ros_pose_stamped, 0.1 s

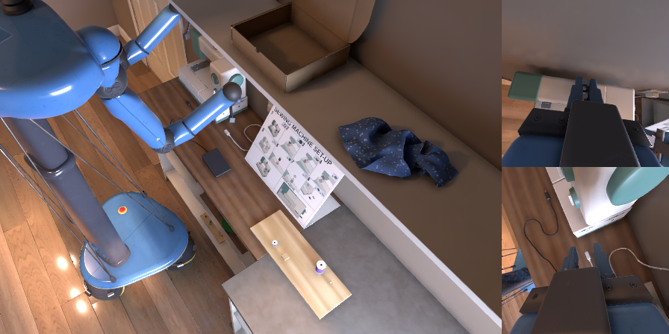R 536 -272 953, 33 44 -83, 83 -56 2, 32. L 730 -92 1155, 66 -25 -71, -36 -93 -1, 14. Base. Camera -403 -1063 2168, 48 34 -81, 57 -82 0
right_pose: {position: {x: 0.5362, y: -0.2723, z: 0.9528}, orientation: {x: -0.845, y: -0.451, z: -0.259, w: 0.124}}
right_gripper: {position: 0.0322}
left_pose: {position: {x: 0.7302, y: -0.0918, z: 1.1553}, orientation: {x: 0.908, y: -0.171, z: 0.376, w: 0.067}}
left_gripper: {position: 0.0140}
base: {forward: 0.0000, left: 0.0000, turn_left: 0.000}

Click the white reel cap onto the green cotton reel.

right_pose: {position: {x: 0.5298, y: -0.2759, z: 0.9029}, orientation: {x: -0.825, y: -0.494, z: -0.238, w: 0.133}}
right_gripper: {position: 0.0292}
left_pose: {position: {x: 0.7300, y: -0.0921, z: 1.1548}, orientation: {x: 0.908, y: -0.171, z: 0.377, w: 0.067}}
left_gripper: {position: 0.0003}
base: {forward: 0.0000, left: -0.0001, turn_left: 0.000}
